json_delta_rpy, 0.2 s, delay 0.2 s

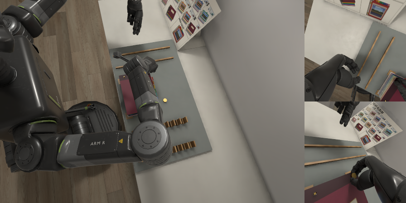R 487 4 882, -1 0 -100, 85 53 -1, 11, tips 15 33 124, 24 59 125, 6 59 125, -10 42 56, -22 42 51. L 520 200 947, -44 -59 -67, -42 -53 74, 15, tips 15 -32 125, 24 -62 126, 6 -62 126, -10 -41 66, -21 -40 59. Base. Camera 292 -346 1592, 22 25 -94, 90 -42 9

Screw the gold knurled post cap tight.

{"right": {"position": {"x": 0.3, "y": 0.3, "z": -0.6}, "rotation": {"roll": 0.0, "pitch": -0.4, "yaw": -23.9}, "grip": 0.00}, "left": {"position": {"x": 0.0, "y": 0.4, "z": -0.1}, "grip": 0.15}}
